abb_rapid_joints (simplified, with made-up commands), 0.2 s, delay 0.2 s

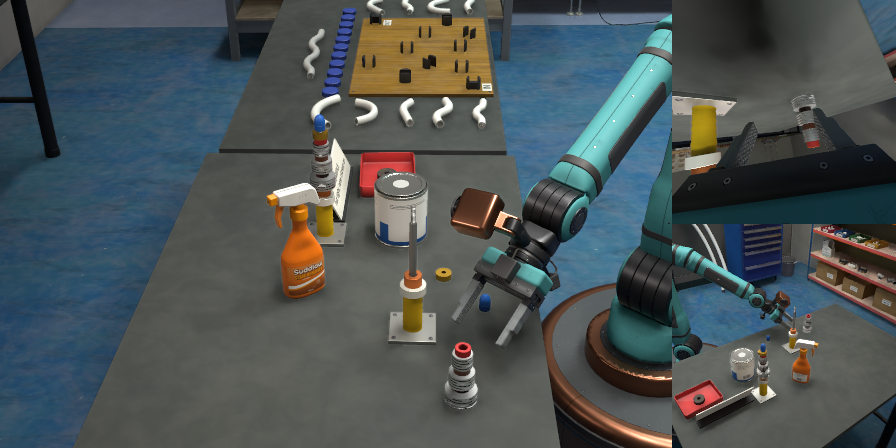R joints -34 -12 131 -4 9 4, 558 336 64, 65 43 -62, -56 83 -1, 78. Camera 939 1421 967, -12 -84 -53, -99 17 -4
MoveAbsJ [-34.3,-12.0,130.8,-3.8,9.4,3.8], v10, fine, tool0;
g_MoveTo 78.1;

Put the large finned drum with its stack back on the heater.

MoveAbsJ [-37.1,-6.9,128.9,0.9,5.9,-1.0], v150, fine, tool0;
